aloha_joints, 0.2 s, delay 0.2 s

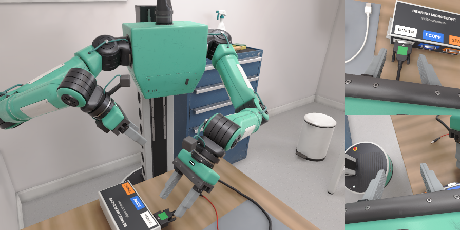R joints 52 60 -39 114 -71 85 -46, 504 -236 167, -5 65 -76, 100 7 -1, 64. L joints 60 -3 -52 68 -117 70 -26, 684 -198 68, 14 -67 -73, -98 -21 0, 58. Torso joints 569. Base. Camera 1109 -355 521, -84 31 -43, 35 94 0
[1.042, -0.051, -0.904, 1.180, -2.041, 1.213, -0.461, 0.53, 0.904, 1.041, -0.672, 1.982, -1.231, 1.487, -0.801, 0.58, 0.569, 0.000, 0.000, 0.000]

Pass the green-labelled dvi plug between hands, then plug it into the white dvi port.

[1.086, 0.017, -0.852, 1.312, -2.001, 1.327, -0.394, 0.53, 0.905, 1.041, -0.671, 1.981, -1.230, 1.489, -0.801, 0.58, 0.568, 0.000, 0.000, 0.000]
